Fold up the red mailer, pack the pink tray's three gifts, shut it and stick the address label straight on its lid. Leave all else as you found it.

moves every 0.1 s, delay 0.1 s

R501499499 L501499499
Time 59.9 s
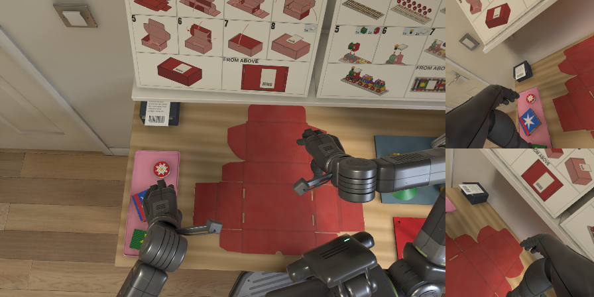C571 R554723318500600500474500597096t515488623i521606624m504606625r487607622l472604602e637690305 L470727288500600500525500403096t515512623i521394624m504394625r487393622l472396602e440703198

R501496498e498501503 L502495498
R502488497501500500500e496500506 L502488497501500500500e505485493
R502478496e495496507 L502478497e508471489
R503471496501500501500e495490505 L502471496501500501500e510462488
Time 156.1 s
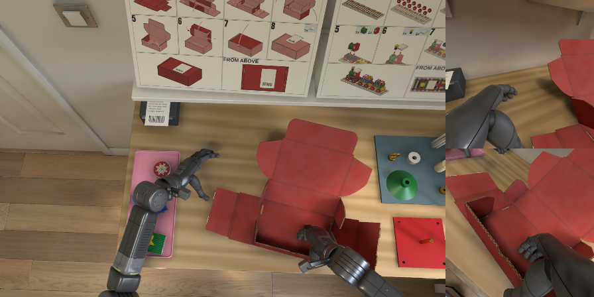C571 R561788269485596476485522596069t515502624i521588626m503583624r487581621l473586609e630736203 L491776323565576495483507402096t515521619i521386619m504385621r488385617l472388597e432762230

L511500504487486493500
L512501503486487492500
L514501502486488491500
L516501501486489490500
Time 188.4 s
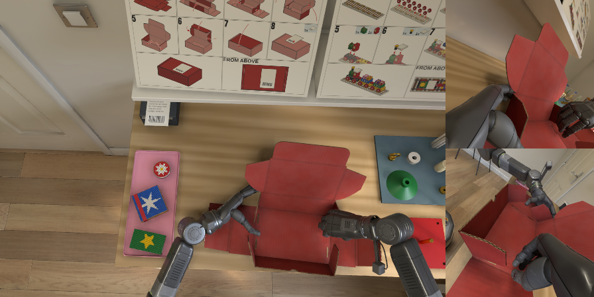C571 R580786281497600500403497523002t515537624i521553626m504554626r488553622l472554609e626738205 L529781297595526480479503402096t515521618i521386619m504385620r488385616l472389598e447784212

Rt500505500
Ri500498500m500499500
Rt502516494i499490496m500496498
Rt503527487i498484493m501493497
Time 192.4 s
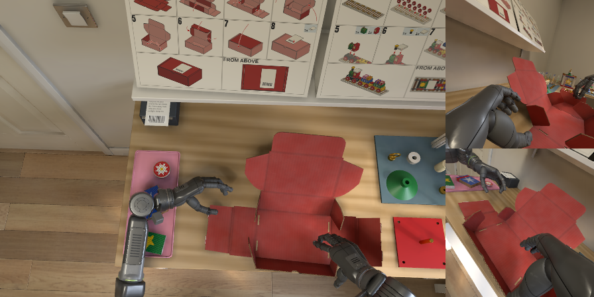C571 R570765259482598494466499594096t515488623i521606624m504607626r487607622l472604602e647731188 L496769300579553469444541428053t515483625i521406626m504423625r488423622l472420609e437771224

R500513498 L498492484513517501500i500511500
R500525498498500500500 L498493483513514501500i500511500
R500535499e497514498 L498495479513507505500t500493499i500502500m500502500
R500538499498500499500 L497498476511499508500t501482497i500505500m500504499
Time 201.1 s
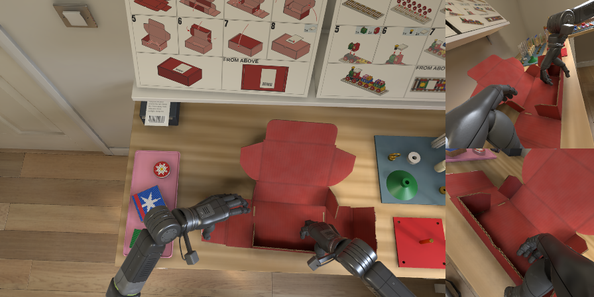C571 R564788272487596474472522593063t515505625i521580625m504586623r488579622l473580609e630738202 L502763286536593490419526447096t516521618i521386619m504385621r488385616l472389598e429764224

L491499508496507481500
L492500509495507481500
L493499510494507481500
L493500511493507482500
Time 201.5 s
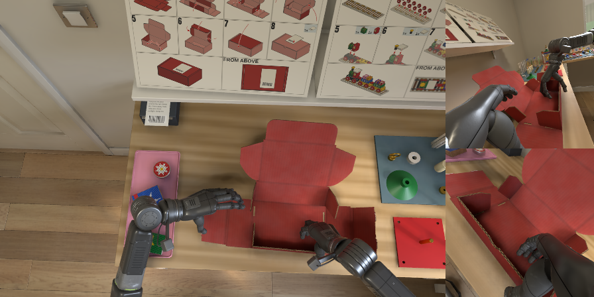C571 R564788272487596474472522593063t515505625i521580625m504586623r488579622l473580609e630738202 L499762289559578479424545453096t515520618i521386619m504385621r488385616l472387596e435770223

L495500514491505484500
L499501517487503487500
L501503518483500490500
L503505518481497492500
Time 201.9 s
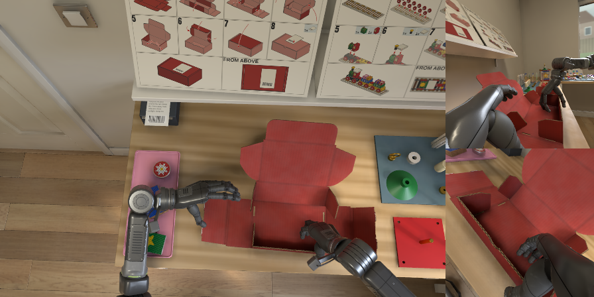C571 R564788272487596474472522593063t515505625i521580625m504586623r488579622l473580609e630738202 L498762295572560465432551448096t515520618i521386619m504385621r488384616l472387596e441770229

L502507516482493494500
L503507515482491496500
L503507513483489498500
L503507512483488499500
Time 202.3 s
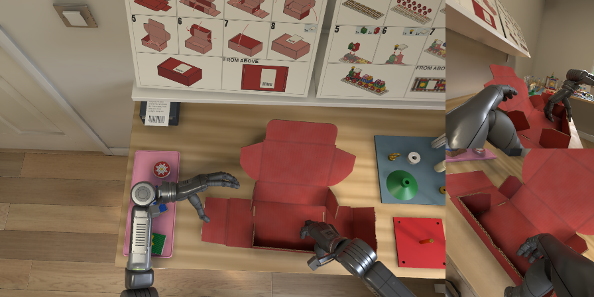C571 R564788272488596474472522593063t515505625i521580625m504586623r488579622l473580609e630738202 L499764300578547460440542432096t515520618i521386619m504385621r488384616l472387596e444771230

L503508511484487499500
L503507510484486500500
L503507509484486500500
L503507508484485501500
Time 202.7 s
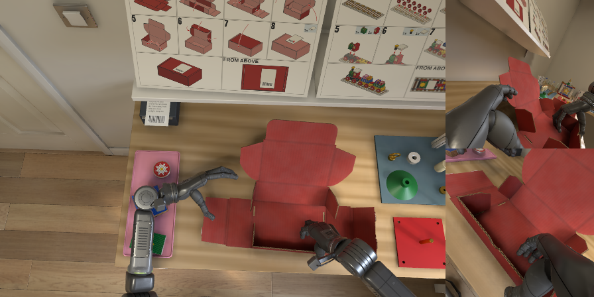C571 R564788272487596474472522593063t515505625i521580625m504586623r488579622l473580609e630738202 L500767306586537465455524414096t515520618i521386619m504385621r488384616l472387596e443773227

L503507508485485501500
L504507508485485502500
L504506508485486502500
L505507507485485503500
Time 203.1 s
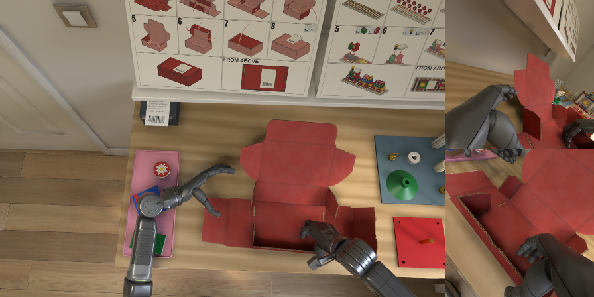C571 R564788272487596474472522593063t515505625i521580625m504586623r488579622l473580609e630738202 L501770309591533474471506405096t515520618i521386619m504385621r488384616l472387596e441774223

L505507507485485503500
L505506507486485503500
L504506507485485504500
L505506507485485504500
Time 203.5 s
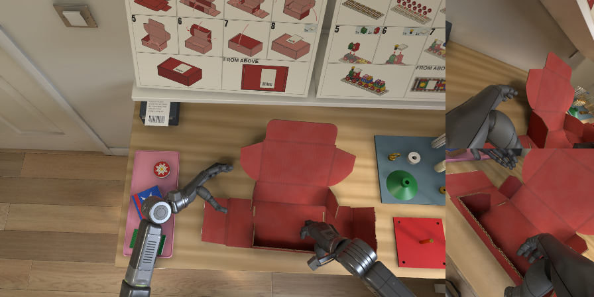C571 R564788272487596474472522593063t515505625i521580625m504586623r488579622l473580609e630738202 L503773313594533488493484402096t515520618i521386619m504385621r488384616l472387596e437773221

L506506506486486504500e496496503
L506506507486486504500e500496505
L505505506488488504500
hold
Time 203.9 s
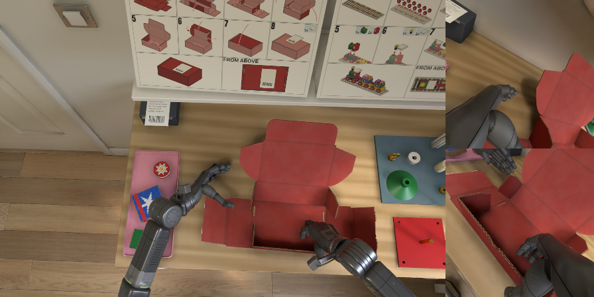C571 R564788272487596474472522593063t515505625i521580625m504586623r488579622l473580609e630738202 L505776316593537499512466407096t515520618i521386619m504385621r488384616l472387596e436771222

hold
hold
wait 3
L501498498
hold
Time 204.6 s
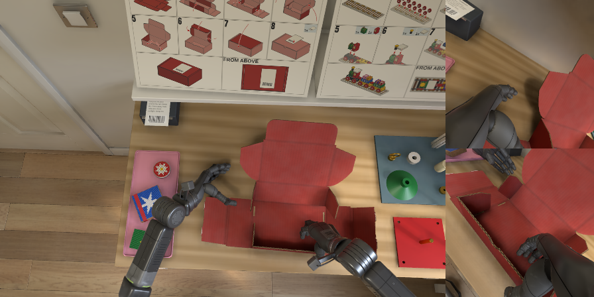C571 R564788272487596474472522593063t515505625i521580625m504586623r488579622l473580609e630738202 L505776317593537500514464408096t515520618i521386619m504385621r488384616l472387596e436771223

hold
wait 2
R502510493496501500500 L502499499 B500500501
R504510492 L505499500 B500499504
R506510492496502500500 L508499501500501500500 B500498508
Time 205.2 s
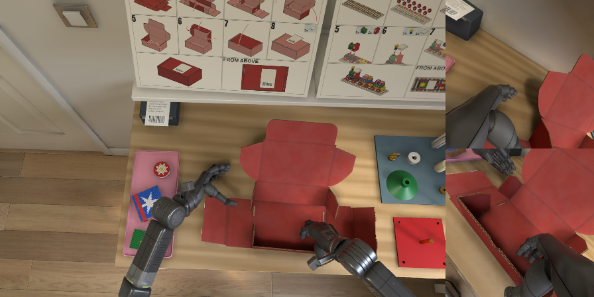C571 R564788272487596474472521594063t515505625i521580625m504586623r488579622l473580609e630738202 L505776316593538500514464408096t515520618i521386619m504385621r488384616l472387596e436771223

R507510491495502500500 L511499502500502500500 B501497511
R509510490495503500500 L513499502500503500500 B501497513
R510510490496503500500 L516499503500504500500 B501496515
R512511489496504500500 L517499504500504500500 B501496518
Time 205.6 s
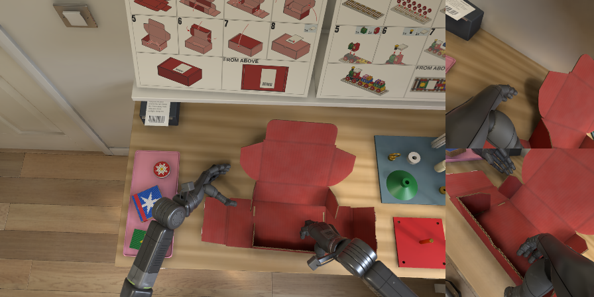C571 R564788272487596474472522594063t515505625i521580625m504586623r488579622l473580609e631738204 L505776316593537500514464408096t515520618i521386619m504385621r488384616l472387596e437771222

R513510489496504500500 L520499504500504500500 B501495520
R514510488495504500500 L521499504500504500500 B501495521
R514510488495504500500 L523499504500505500500 B501494522
R515510488495505500500 L523498504500505500500 B501494524
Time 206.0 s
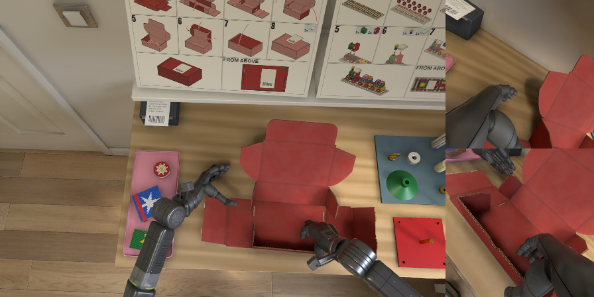C571 R564788272488596474472522594063t515505625i521580625m504586623r488578622l473580609e634738206 L505776316593537500514464408096t515520618i521386619m504385621r488384616l472387596e439771221

R515510488496505500500 L524499504500505500500 B502494524
R515510487496505500500 L523499505500505500500 B502495524
R515510488495505500500 L522499505500505501500 B501495523
R514510488495504500500 L522499505500505501500 B501495522
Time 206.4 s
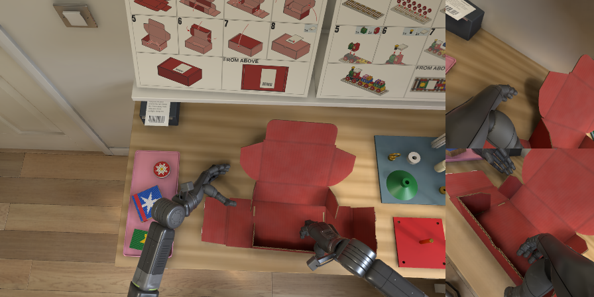C571 R564788272488596474472522594063t515505625i521580625m504585623r488578621l473580609e638738210 L505776316593537500514464408096t515520618i521386619m504385621r488384616l472387596e443771220

R513510488496504500500 L520498504501504500500 B501494521
R512510489496504500500 L519499504500504500500 B501495519
R511510489495503500500 L517499503500503500500 B501496517
R510510489495503500500e507501495 L515499503500503500500 B501497515
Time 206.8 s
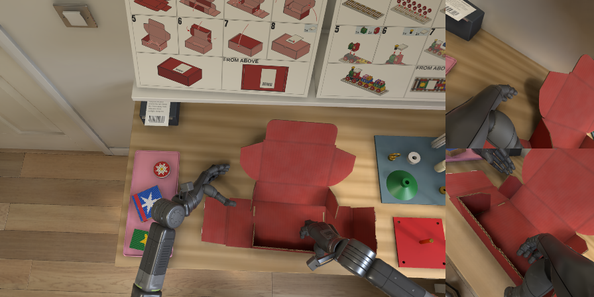C571 R564788272488596474472521594063t515505625i521580625m504585623r488578621l473580609e640738213 L505776316593538500515464408096t515520618i521386619m504385621r488384616l472387596e445771219

R508510490e506501496 L512500502500503500500 B501497513
R506510491496502500500e504502496 L510499502 B500497510
R504510492e502503497 L507498501 B500498506
B500499503
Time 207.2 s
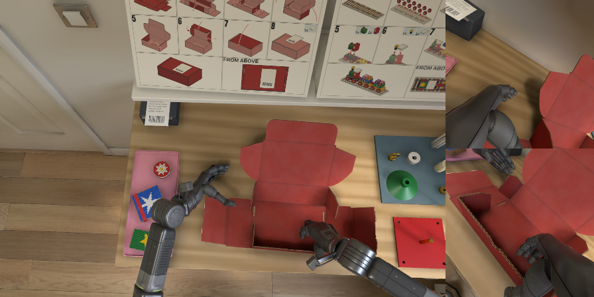C571 R564788272488596474472521594063t515505625i521580625m504585623r488578621l473580609e641737215 L505776316593537500515464408096t515520618i521386619m504385621r488384616l472387596e447770218

L501499499500501500500
hold
hold
hold
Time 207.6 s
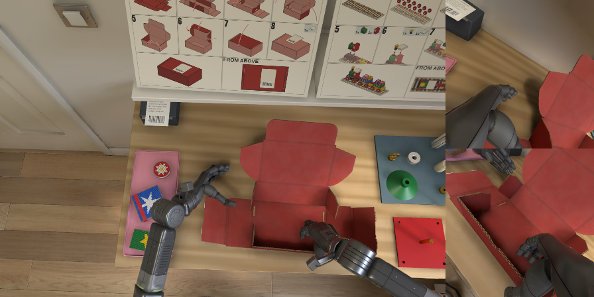C571 R564788272488596474472521594063t515505625i521580625m504585623r488578621l473580609e642737215 L505776316593537500514464408096t515520618i521386619m504385621r488384616l472387596e447770218

R501499499500500500500 L517499495495500497500t500504498i500495496m500495496r500495497l500496496
L533499490491500493500t500506497
L544498487490501492500t500505497
L543498487493502494500
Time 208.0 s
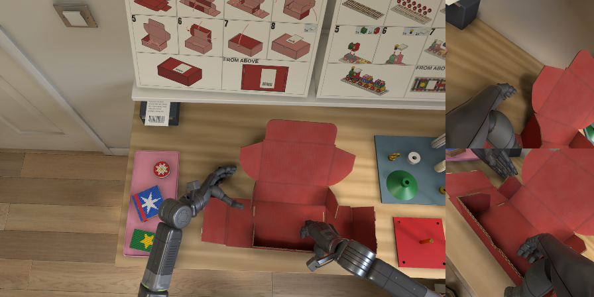C571 R564788272488596476472520594063t515505625i521580625m504585625r488578622l473580609e642737215 L515776313595531496511455411096t515525616i521381616m504380617r487380614l473386595e451772219

L542497488497504496500
L537497488500505496500
L522494481506505493500
L506494472511505491500
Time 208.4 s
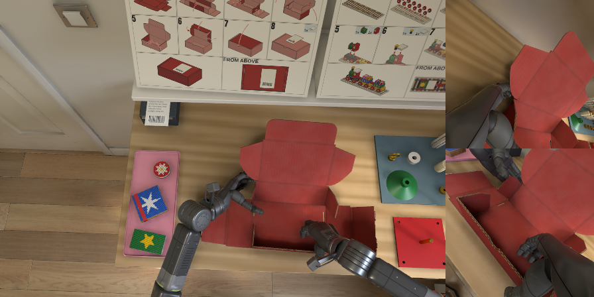C571 R564788272488596475472521594063t516505625i521580625m504585625r488578622l473580609e642737215 L528774308596525491503454411096t515526615i521380615m504380617r487380614l473386595e457775219

R499501498 L497497469514504488500
Rt499500500 L495501472515503487500
L496507477515503487500
L496509482515504490500i500501501
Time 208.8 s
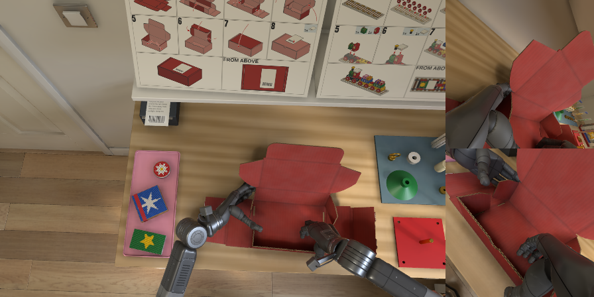C571 R564788272488596475472521594063t515505625i521580625m504585625r488578622l473580609e642737215 L527774297599511490493472404096t515526615i521380615m504380617r487380614l473386595e456783205

L497509489513503494500i500501501
L499507495512502497500
L500506499510501499500i500502502
L500506499509500499500
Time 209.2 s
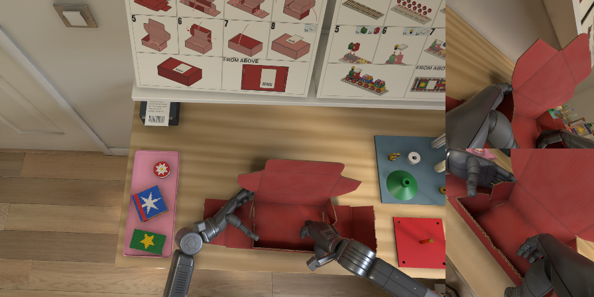C571 R564788272488596475472521594063t515505625i521580625m504585625r488578622l473580609e642737215 L526777295599507488489489401096t516526615i521379615m504380617r487380614l473386595e459786201

L500506499509500499500
L501506498508501499500i500503501
R500500499t500499500i500503500m500504500r500504500l500504500 L501505498506501500500t492500500
R500498499t500497500i500509500m500507501r500511500l500509500 Lt489501500
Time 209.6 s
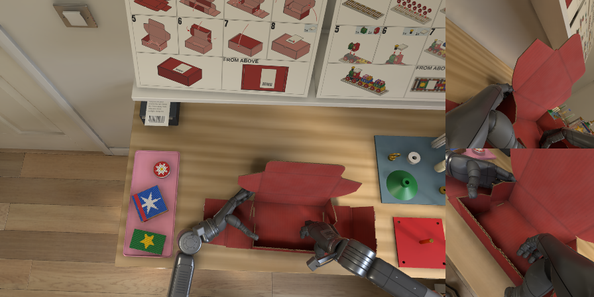C571 R564788272488596475472521594063t515505625i521581625m504584625r488579622l473581609e642737215 L526778295599506488488498401096t525525615i521381616m504380617r487380614l473386595e462788200

R500496499t500495500i500512500m500510501r500515500l500511499
R500493499i500510500m500510501l500510498 Lt486501499
R500491499m500508500l500506498 Lt484502499
R500485499 Lt482502499
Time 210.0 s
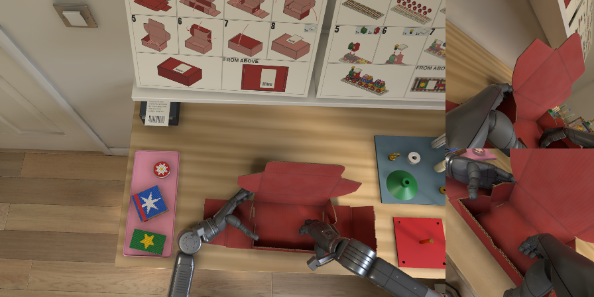C571 R564786272488596474472521594078t515500625i521593626m504594626r488593622l473593608e642737216 L526778295599506488489498401096t526525615i521382616m504380617r487380614l473386595e462788200

R500469498m500500499 Lt481501499
R501451498t500502500i500498500m500497500r500498500l500497501 Lt479501499i501500500
R502442498501498500500t500504500i500496500m500495500r500496500l500496502 Lt477500498
R506446499502496500500t500504500m500495500r500496500e505473502 Lt476500498
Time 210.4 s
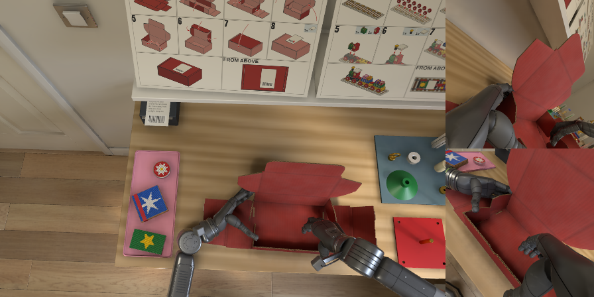C571 R564773272488596475472521594077t515501625i521593626m504594625r488593622l473593608e642732217 L526778295599506488489497401096t524526615i521381616m504380617r487380614l473386595e462787200

R513463502505491500500t500504500i500496500m500495500r500495500l500497501e511481495 Lt474500497
R521479505509486500500t500501500i500501500m500499500 Lt474500497
R525492506510482500500t501510500i500495500m500498500 Lt474500497
R527495506511481500500t500501500i500499500m500498500 Lt474500496i500500499
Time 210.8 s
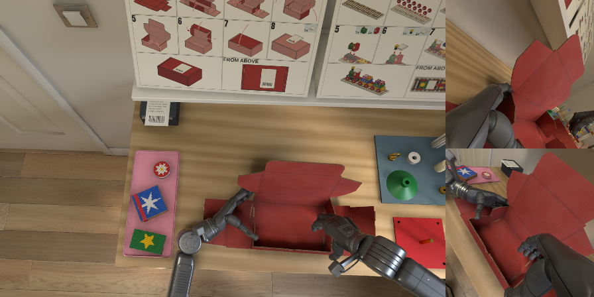C571 R570761273491598481459514590070t515504625i521590626m504589625r488588622l473588610e646725215 L526777295599506488489497401096t520526615i521381616m504380617r487380614l473385595e462787200

R527496506511482500500t500506500i500497500m500497500 Lt482501497i500501500m500501500r500502501l499499499
R528497505511482500500t500498500m500499500 Lt492498501i500503502m500502501r500506504l499503503
R528498505511482500500 Lt495493503i500505503m500503501
R529498505510481500500 Lt495488505i500508504m500504501
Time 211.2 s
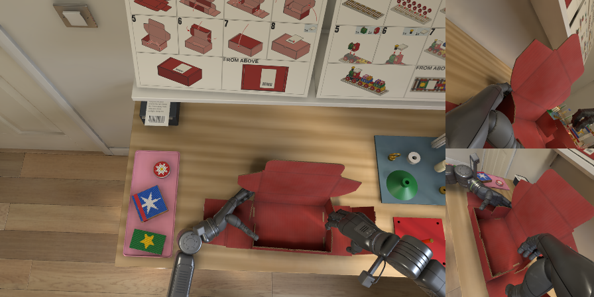C571 R581759276494600494438501579063t515509625i521586626m504587625r488587622l473588610e653726208 L526778295599507488489497401096t522525615i521381616m504381617r488383616l472388597e461787200

R530498504510481500500
R532498503510481501500 Lt491494503i499504502m500502501r500502501l500502501
R533499501510481502500 Lt490499501r500503501l500502502
R534500501509481502500 Lt489502500i500500501
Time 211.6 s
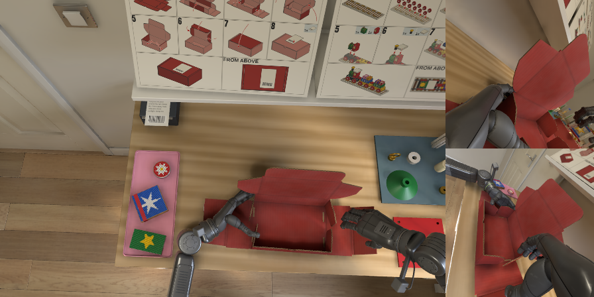C571 R592759278493600506421491560064t515507625i521586626m504587625r488587622l473588610e659728201 L526778295599507488488498401096t526517619i521386619m504385618r488386618l472390598e462787200

R534500500509481502500 Lt489502499m500500501r500502502l500502501
R534501499508481503500 Lt489502499r500502502l500502501
R534501499508481504500 Li500502501m500501501l500502501
R535503499507480503500e502503496 Lm500501501r500502501l500501501
